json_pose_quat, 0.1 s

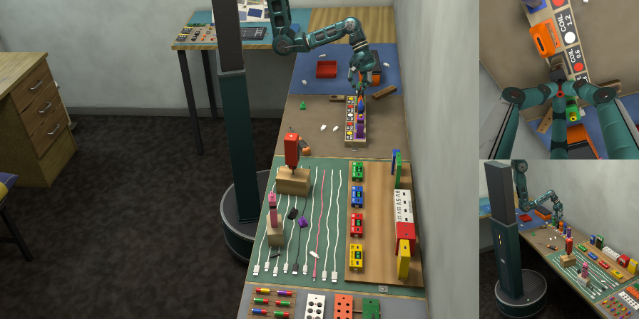R 381 -142 134, 0 0 -100, -42 91 0, 6, tips 0 -10 152, 11 6 152, -9 5 152. Base. Camera -112 -1834 1148, -1 79 -61, 99 -7 -10
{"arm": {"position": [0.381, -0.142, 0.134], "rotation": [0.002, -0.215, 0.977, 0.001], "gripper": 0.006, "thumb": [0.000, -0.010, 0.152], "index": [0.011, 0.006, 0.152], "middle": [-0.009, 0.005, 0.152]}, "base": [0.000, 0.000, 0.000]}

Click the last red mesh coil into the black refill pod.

{"arm": {"position": [0.381, -0.142, 0.122], "rotation": [0.003, -0.215, 0.977, 0.001], "gripper": 0.000, "thumb": [0.000, -0.001, 0.147], "index": [-0.002, -0.001, 0.144], "middle": [0.005, -0.003, 0.143]}}
